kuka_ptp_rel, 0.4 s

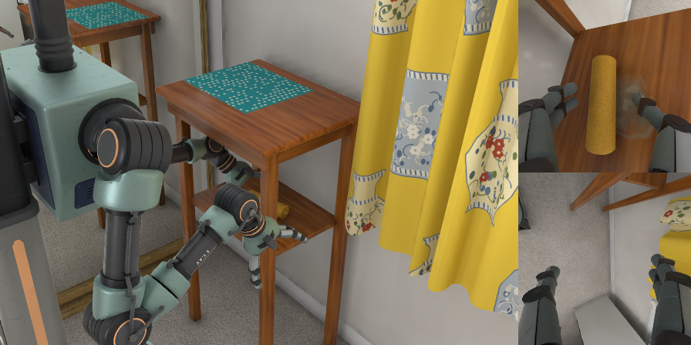R joints -22 7 140 5 -88 5, 389 -250 710, 50 0 -86, 86 1 50, 126, tips 0 -75 146, 12 74 147, -12 74 147. L joints 23 -1 61 35 -56 -10, 645 114 580, 47 -49 -73, -88 -18 -45, 77, tips 0 48 145, 12 -47 146, -12 -47 146. Torso joints 550. Base. Camera -312 -1031 1569, 54 66 -51, 78 -63 1

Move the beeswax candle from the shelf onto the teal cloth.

R: PTP_REL {A1 -0.05, A2 -0.01, A3 0.06, A4 -0.02, A5 0.01, A6 -0.01}
L: PTP_REL {A1 5.94, A2 0.54, A3 -9.34, A4 0.82, A5 -1.68, A6 0.74}
L: GRIP(77.9)
